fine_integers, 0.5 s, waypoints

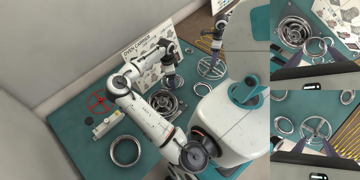R 364 -379 99, -17 -9 -98, 44 -90 0, 69. L 397 -34 144, -10 -18 -98, 84 -55 1, 109. Base. Camera 31 403 895, 49 -27 -83, -58 -81 -8
36431,-37907,9938,30026,7020,-2953,6947,39694,-3419,14432,26571,14393,-2599,10850,0,0,0

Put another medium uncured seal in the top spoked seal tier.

36434,-37901,9956,30012,7018,-2947,6947,35263,5783,13358,27339,13295,-2837,9868,-23,1,-1
